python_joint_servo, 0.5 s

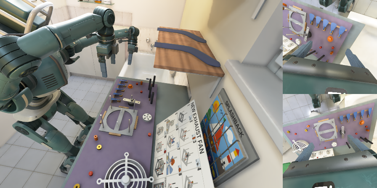R joints 134 11 -102 77 -48 98 -116, 416 -7 340, 0 0 -100, 0 100 0, 110. L joints 85 70 -66 92 -67 99 -145, 441 339 188, -3 -43 -90, -14 90 -42, 110. Torso joints 329. Base. Camera 622 -532 675, -6 75 -66, 99 15 7
right.servo_j([2.337, 0.186, -1.780, 1.340, -0.830, 1.704, -2.020])
right.gripper.move(0.110)
left.servo_j([1.477, 1.217, -1.159, 1.601, -1.164, 1.735, -2.528])
left.gripper.move(0.110)
torso.move(0.329)
base.move(0.000, 0.000, 0.000)

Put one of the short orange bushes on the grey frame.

right.servo_j([2.344, 0.184, -1.787, 1.334, -0.822, 1.704, -2.025])
left.servo_j([1.809, 1.036, -1.552, 1.544, -1.233, 1.714, -2.557])
torso.move(0.327)
